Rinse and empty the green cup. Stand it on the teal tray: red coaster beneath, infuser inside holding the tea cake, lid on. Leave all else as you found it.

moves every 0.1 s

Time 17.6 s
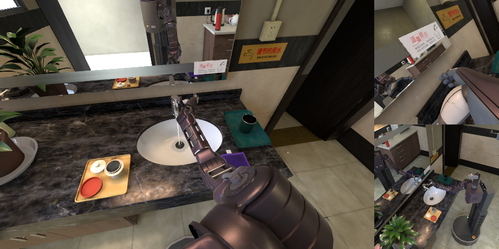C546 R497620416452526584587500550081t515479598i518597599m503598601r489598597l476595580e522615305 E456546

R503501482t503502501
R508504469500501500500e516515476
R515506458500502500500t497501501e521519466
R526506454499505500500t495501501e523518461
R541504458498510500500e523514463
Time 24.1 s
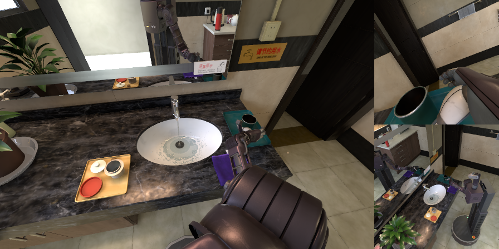C546 R579635375514542590599500484081t513482599i518597599m503598601r489598597l476595580e549624272 E456546

hold
hold
hold
hold
hold
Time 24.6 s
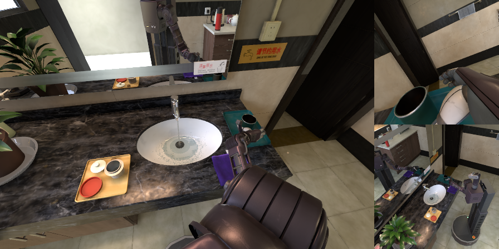C546 R579635375514542590599500484081t513482599i518597599m503598601r489598597l476595580e549624272 E456546

hold
hold
hold
R502504509
R505509520
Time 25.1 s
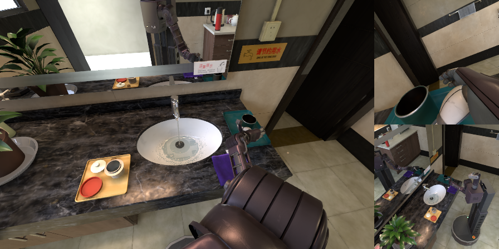C546 R579636376514542590599500484081t513482599i518597599m503598601r489598597l476595580e549624274 E456546

R506513529
R506515532500501500500
R504512527
R502509520
R501504510
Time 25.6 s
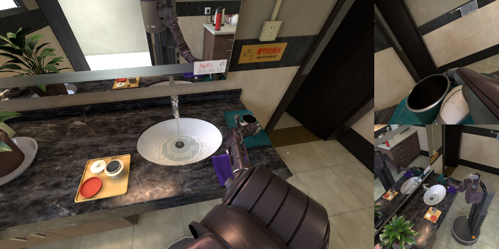C546 R582643391515542589599500483081t513482599i518597599m503598601r489598597l476595580e547621288 E456546

R500501503
hold
hold
hold
Rt500507504i500490505m500489504r500491505l500486509
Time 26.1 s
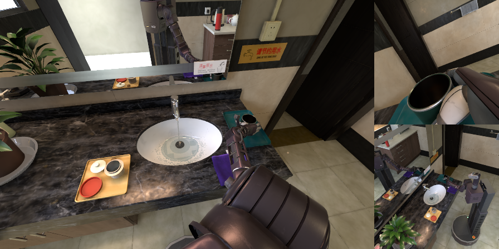C546 R582643391515542589599500483081t513482599i518597600m503598601r489597598l476595581e547621289 E456546

Rt500511506i500489506m500487505r500489505l500485509
Ri500489504m500488503r500489503
Rt500513502i500489502m500490501r500489501l501492504
Rt500499500i500503499m500488500r500487500l500494502
Rt500509502i500496501m500499500r500495500l500501500
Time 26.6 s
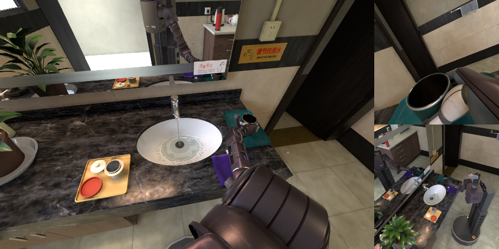C546 R582643391515542589599500483078t513492604i518586605m503579605r489578602l477576591e547621289 E456546

Rt500522503i500488502m500499500r500497500
Rt501537501i499479502m500496500r500501500
R499494499t501531500m500492500r500497501e505498500
R499483499t502531498i500481500m500489499r500492501l500497501
R492472499500498499500t502529498
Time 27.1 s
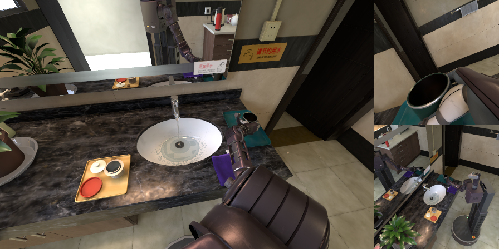C546 R582639391515542589599500483066t513501606i517580605m503580605r489579602l477578590e548620289 E456546

R479467496500495499500r501493500
R463473494499491498500i500483501m500490500
R448487492499487498500e496507486
R439499491499485497500e493508484
R436504491499484497500e491508485
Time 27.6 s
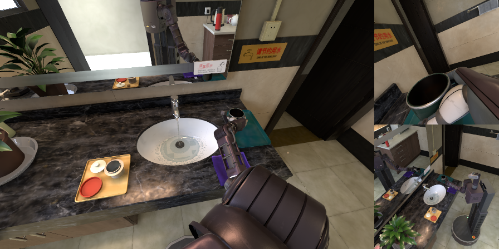C546 R558631388499544590600496503065t513501605i517579605m503579605r490578602l476577591e546623282 E456546

R436505491499483497500e489506487
R435505491499483498500e489506489
R436504491499484498500e488505492
R435504491499484498500e488504495
R435505491499483497500
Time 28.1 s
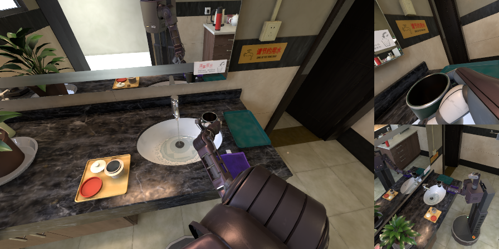C546 R524633383475546585595493531065t513501605i517579605m503579605r490578602l476577591e540626277 E456546

R436505491498483497500
R437505491497483494500
R439505492497481488500e492499508
R449505494495481479500e500497515
R467505496494482470500t500529499r500494500e508494520
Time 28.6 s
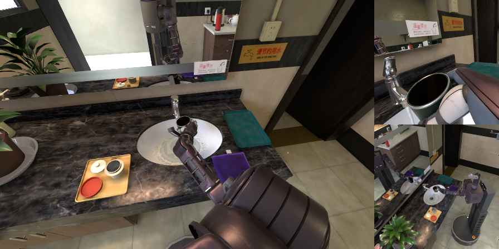C546 R496637380462557573579480558065t513501605i517579605m503579605r490578602l476577591e534627280 E456546

R483505498494484464500
R492505499494484462500
R495505499494486462500
R495505499494486462500
R495505498494486462500e509489522
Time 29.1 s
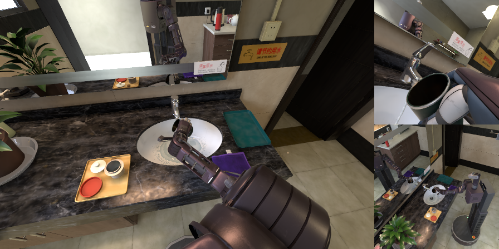C546 R491641379495582557529447579066t513501605i517579605m503579605r489578602l476577591e539622290 E456546

R496505498495486463500e508488521
R497505498495486463500e501492514
R497505498495487463500t499529499e496496508
R497505497495487464500e492501503
R498505498494487464500e493501502
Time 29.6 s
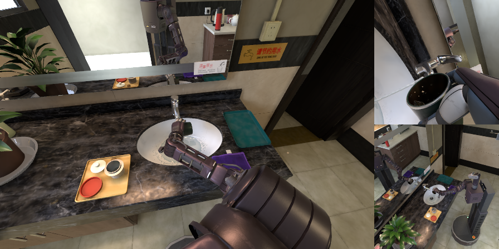C546 R491644378536577553474454585066t513501605i517579605m503579605r489578602l476577591e539619297 E456546

R499504498494487464500e494501501
R501504497495487465500e495500501
R501504497496488468500e496501500
R500503497496490472500e498499503
R500502498497492478500
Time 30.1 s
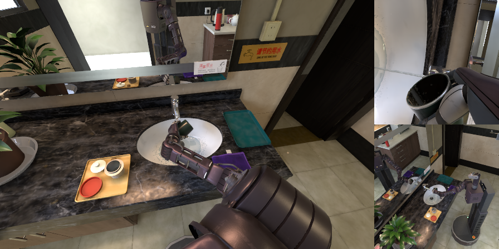C546 R492645377562553558439486578066t513501605i517579605m503579605r489578602l476577591e536619297 E456546

R500501498498494485500e498501498
R501501499499497491500t498529499r501493500
hold
R500499499500500499500
hold
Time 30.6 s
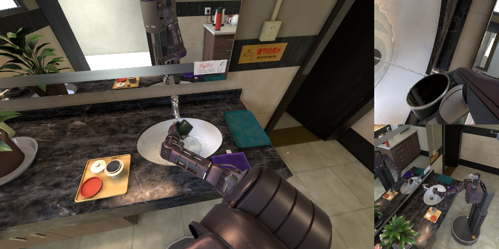C546 R493645377566546560435495576066t512501605i517579605m503579605r490578602l476577591e536620297 E456546

R499499499500501502500
R499499499501502507500
R498499500502504513500
R499499501503507519500
R498498502504509525500
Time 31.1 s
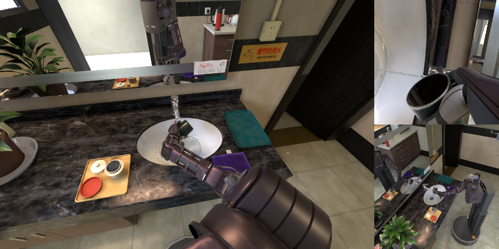C546 R492646378559558556444479580066t512501605i517579605m503579605r490578602l476577591e535621295 E456546

R498498502505511531500
R498499502506513536500
R498501503506515541500
R498502504506516544500
R498505504507517546500
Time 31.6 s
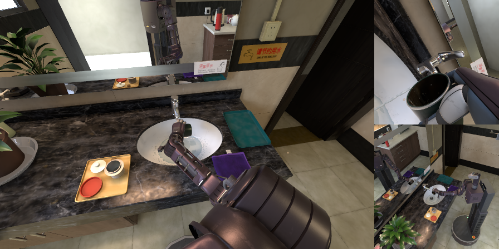C546 R490647380521582553493447585066t512501605i517579605m503579605r490578602l476577591e530625288 E456546

R499508504507517545500e487506485
R499510504507516545500e493503492
R500511506507516545500e500500499
R500513506507517546500e499500501
R500514507507517545500e496500502
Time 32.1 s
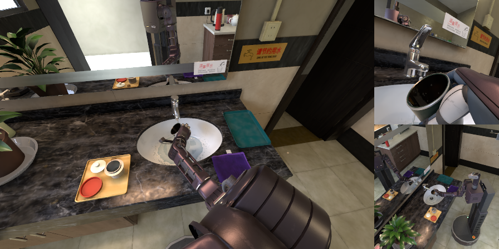C546 R488653383473572564559460570066t512500605i517579605m503579605r490578602l476577591e526626284 E456546

R499514506506515543500t500528499r500493501e495499504
R499513508505514539500e491498505
R499511510505512533500e486498506
R497509516504509525500r500494500e483495513
R495505527502505514500
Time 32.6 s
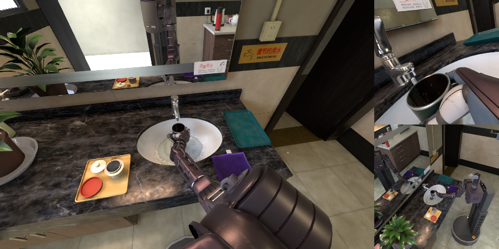C546 R487659391453543577585498553066t512500605i517579605m503579605r489578603l476577591e521625287 E456546

R495502533501503506500
R495501528
R496500518
R499498508
hold
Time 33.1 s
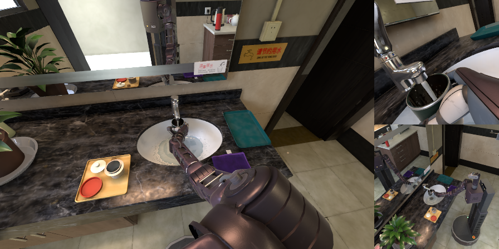C546 R485659401453542578586500551066t512500605i517579605m503579605r489578602l476577591e514619299 E456546

hold
Rt501528499i500483501
hold
hold
R499499498
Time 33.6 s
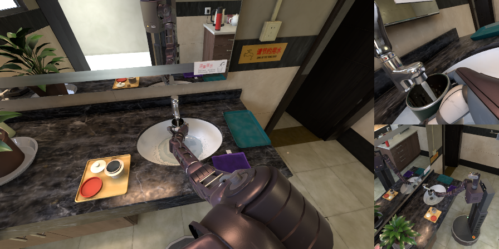C546 R485659401453542578586500551066t512500605i517578606m503578605r489578602l476577591e514619299 E456546

hold
R500499498
hold
hold
R500499499t502528499
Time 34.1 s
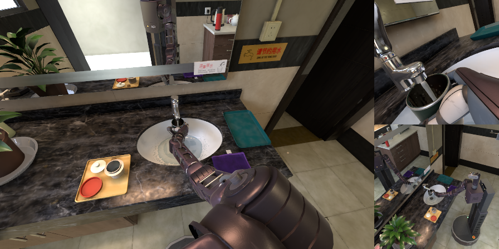C546 R485660401453542578586500551066t512500605i517578606m503578605r489578602l476577591e514619299 E456546

hold
hold
hold
hold
hold
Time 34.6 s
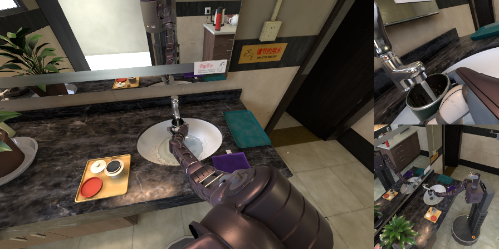C546 R485660401453542578586500551066t512500605i517578606m503578605r489578602l476577591e514619299 E456546

hold
hold
hold
hold
hold
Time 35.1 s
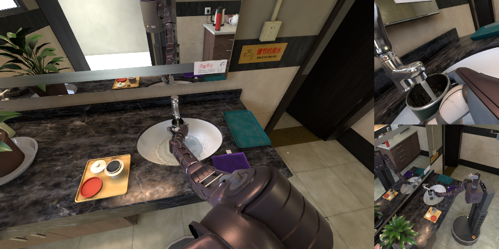C546 R485660401453542578586500551066t512500605i517578606m503578605r489578602l476577591e514619299 E456546

hold
hold
hold
hold
hold
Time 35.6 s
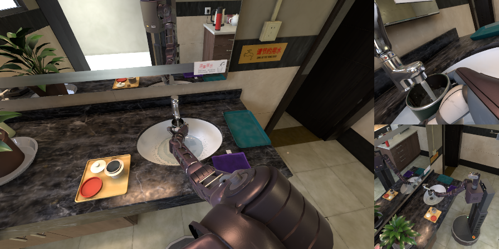C546 R485660401453542578586500551066t512500605i517578606m503578605r489578602l476577591e514619299 E456546

hold
hold
hold
hold
hold
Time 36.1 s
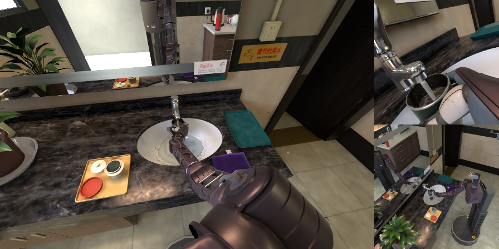C546 R485660401453542578586500551066t512500605i517578606m503578605r489578602l476577591e514619299 E456546

hold
hold
hold
hold
hold
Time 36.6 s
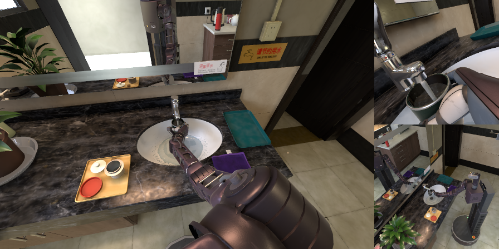C546 R485660401453542578586500551066t512500605i517578606m503578605r489578602l476577591e514619299 E456546

R500498497
R502498488
R505498477
R508496467500499499500
R509494463499498497500t503529499m500492500
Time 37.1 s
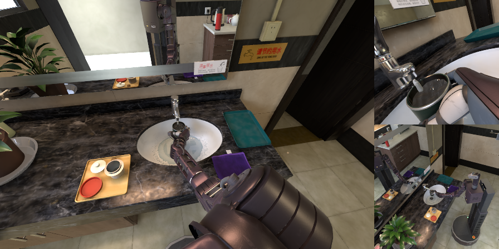C546 R487659393453542578586499552066t512500605i517578606m503578605r489578602l476577591e519624290 E456546

R507490471498496489500
R504486481498493481500
R502484489497491475500
R501484492497490474500
R501484494497490474500e519497507
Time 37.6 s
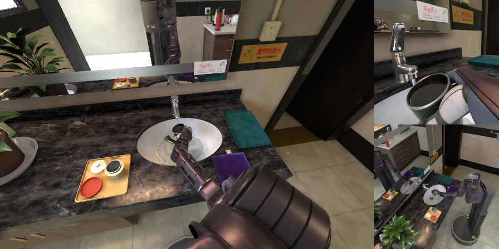C546 R490654383461561570574476562066t513500605i517578606m503578606r489577602l476577591e528626283 E456546

R500485494497491474500e518496509
R500487494496491474500
R499488494496491474500
R499489495497491475500t500529499
R499491495497491476500
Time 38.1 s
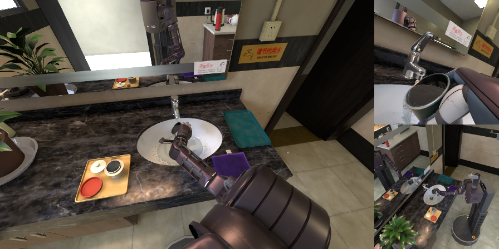C546 R491648380483578560545452575066t514500605i517578606m503578606r489577602l476577591e535624287 E456546

R499492496496491476500
R499492496496491475500
R498494496497490474500
R498495496497490474500e508492514
R499496497496491474500e507491515
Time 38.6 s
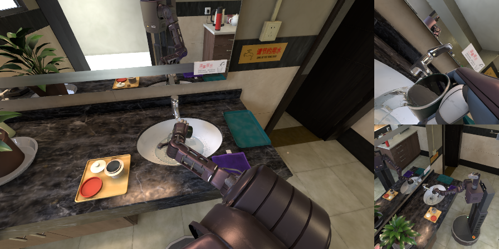C546 R491646378511583555508445583066t514500605i517578606m503578606r489577602l476577591e539621293 E456546

R499497497496491474500t499529499
R498499497496490473500e500496508
R498499497496489471500e495501501
R498500497496489470500e492503497
R499500496496489468500e493502499
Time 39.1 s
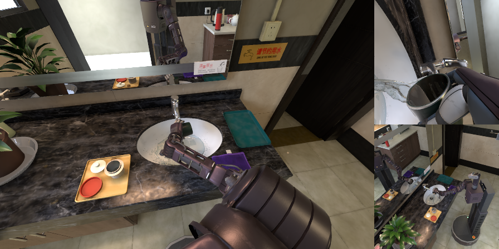C546 R491645377544572554463460584066t514500605i517578606m503578606r489577602l476577591e538620296 E456546

R500501497495488467500e495501501
R501502497495488468500t498529499e497500502
R501502498496489471500e497500501
R501501498497491475500e496501498
R500501498498494482500
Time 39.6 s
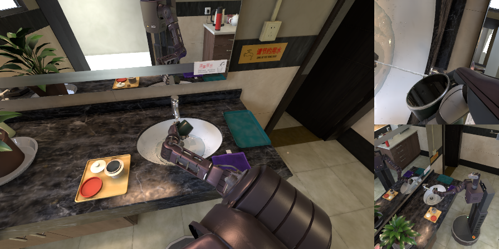C546 R493645377564549559436491577066t513500605i517578606m503578606r489577602l476577591e536620296 E456546

R500501498498496489500
R500500499499498494500
hold
R500499499
hold
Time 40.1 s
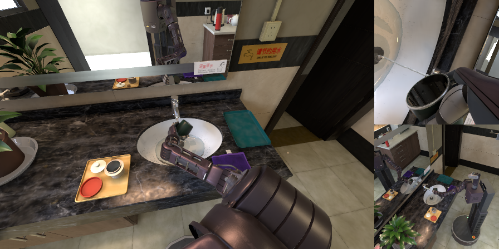C546 R493645377567543561433499574066t513500605i517578606m503578606r489577602l476577591e536620297 E456546

hold
hold
R500498499501502505500
R501496500502504511500
R501494500503506517500
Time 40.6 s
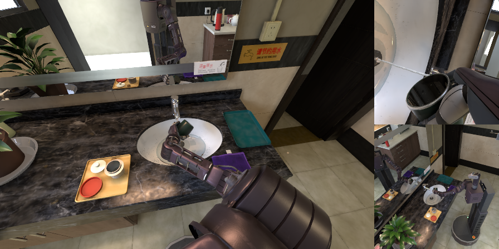C546 R493645377564549559436491577066t513500605i517578606m503578606r489577602l476577591e536620296 E456546

R502492501503508522500
R503490502504510529500
R505488502505513535500
R508487502506515540500
R511486503507516543500
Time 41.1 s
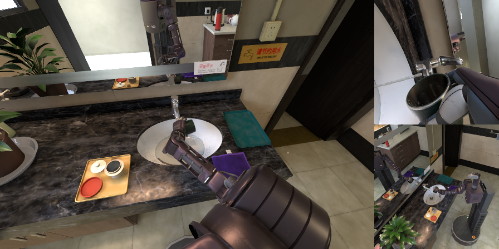C546 R495640378537576553472455585066t512500605i517578606m503578606r489577602l476577591e536623290 E456546

R516486503507516544500
R520486503507516545500
R524485504507517546500
R527486506508518544500e493506482
R535489510510522541500e498504489
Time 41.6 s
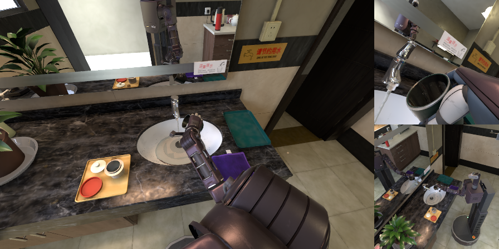C546 R504634381492581558533447578066t512500605i517578606m503578606r489577602l476577591e534627279 E456546

R544491514512526538500e503501498
R551493519513529533500e498499505
R556495522514532529500e491497512
R557496524513534526500e481496519
R555496523513533524500e476494526
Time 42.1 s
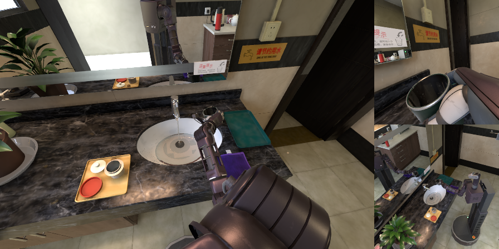C546 R531630391488557581590471534066t512500605i517578606m503578606r489577602l476577591e531626283 E456546

R554496523512531523500e476491531
R553497523510527520500e481486535
R554500523507519514500
R557504523504512508500
R559507522502506504500
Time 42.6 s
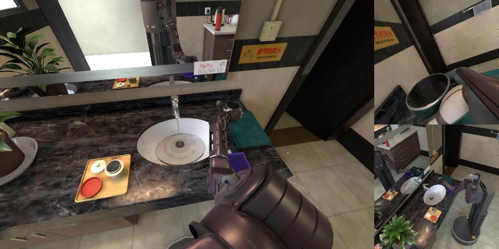C546 R561631404508542590600499492066t511500605i517578606m503578606r489578602l476577591e527620299 E456546

R555510520
R540518514
R522525508
R508523503
R501516500t502529499r501494501
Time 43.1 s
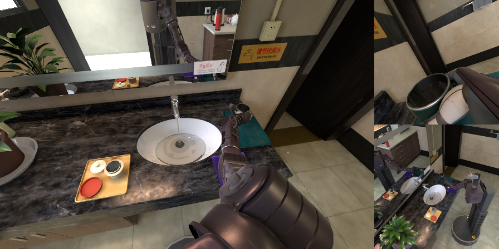C546 R578642410509542591600500490066t511500605i517578606m503578606r489578602l476577591e536612308 E456546

R499508498
hold
hold
hold
hold
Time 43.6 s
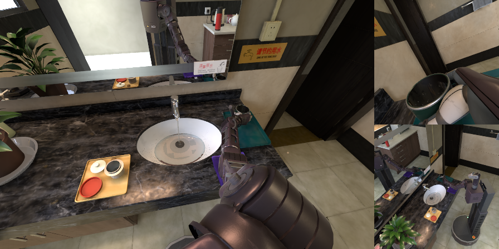C546 R578643410509542590600500490066t512500605i517578606m503578606r489578603l476577591e537612309 E456546

hold
R500498500
Rr500495500
hold
hold
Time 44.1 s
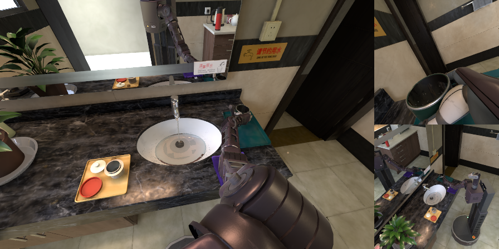C546 R578643411509542590600500490066t512500605i517578606m503578606r489578603l476577591e537611309 E456546

hold
hold
hold
hold
hold
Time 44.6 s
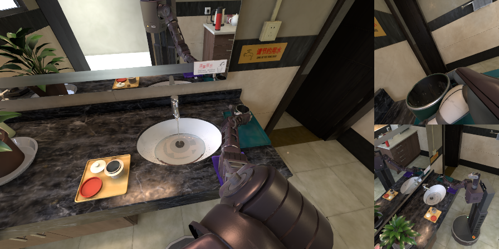C546 R578643411509542590600500490066t512500605i517578606m503578606r489578603l476577591e537611309 E456546

Rt501526500i500485501m500493500
Rt500512501i500493501m500497500r500498500
Rt500499500i500501500m500501500r500501500
Rt500498500i500502500m500503500r500503500l500502500
Rt500497500i500504500m500504500r500505500l500503499
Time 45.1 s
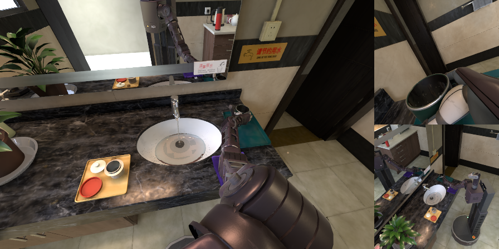C546 R578643411509542590600500490072t512497605i517582605m503581606r489580603l476579590e537611309 E456546

Rt501491497i500512497m500514497r500515498l500513493
Rt498482492i500518493m500516495r500516496l500515491
Rt501484492i500513494r500512495
Rt501493496i500505497
Rt501500500l500503497
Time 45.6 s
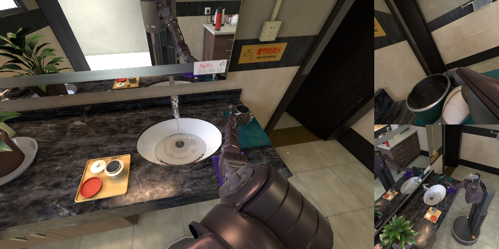C546 R578643411509542590600500490081t513480598i517598599m503597601r489597598l477592583e537611309 E456546

Rt501502501i500499500l500503497
R499495492r501501500
R498490483
R495483469
R493476459500499500500t499500500l499503498e501526455
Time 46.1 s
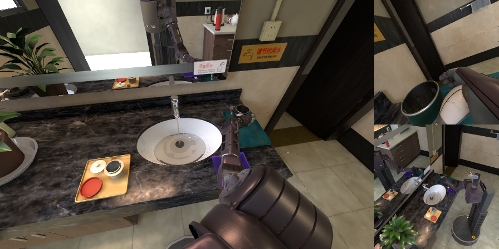C546 R578639404509542590600500490081t513481599i517597599m503597601r490598598l477593582e535617301 E456546

R481473463502495500500e501522457
R464472475503490500500e498516465
R450474490504486501500e495510478
R444477502505484501500e495505489
R441479508505483501500e494502496
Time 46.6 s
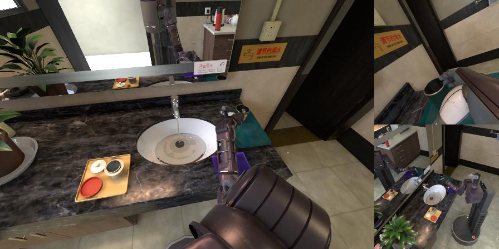C546 R559626394492538592600501509081t512482599i517597599m503597601r490598598l476596580e534625286 E456546

R441480509505483501500e495500500
R441479509505483501500e496499503
R442479508505483501500e497498506
R442480510505483501500e495497510
R441481512505484501500e492496514
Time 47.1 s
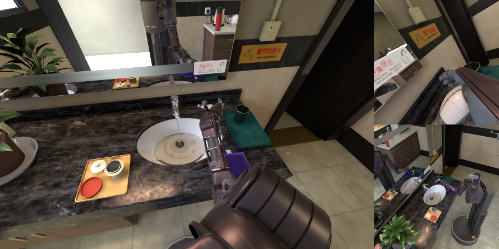C546 R524614400461528588592501540081t512482599i517597599m503597601r490598598l476596580e531624288 E456546

R444485519504488501500
R446490527502492501500
R451496530501495500500
R457502530e467482527
R471511520e476487517
